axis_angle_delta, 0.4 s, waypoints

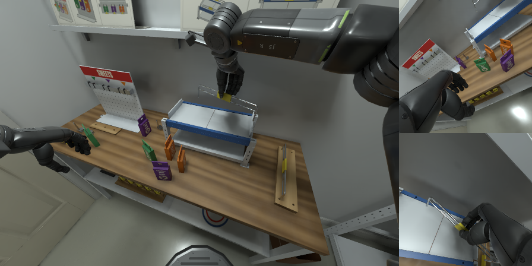R 598 -86 287, -4 3 -100, 85 -52 -5, 2, tips 15 37 124, 21 55 126, 4 53 125, -13 50 122, -28 52 109. L 352 352 210, 0 0 -100, -97 26 0, 46, tips 15 -17 124, 21 -77 125, 4 -77 125, -12 -78 122, -27 -80 109. Base. Head 0 37. Camera 130 3 521, 73 0 -68, 0 -100 0

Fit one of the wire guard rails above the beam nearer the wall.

right position: 9.0 1.8 -3.8; rotation: -0.01 -0.09 1.00 19.6; gripper: 0.0; thumb: 0.1 1.1 -0.4; index: -0.1 -0.7 -0.2; middle: 0.0 -0.2 -0.1; ring: 0.0 -0.1 -0.1; little: 0.1 0.1 0.0
left position: 0.0 0.0 0.0; gripper: 4.6; thumb: 0.0 0.0 0.0; middle: 0.0 0.0 0.0; ring: 0.0 0.0 0.0; little: 0.0 0.0 0.0
base: 0.0 0.0 0.0
head: 0.0 -0.1
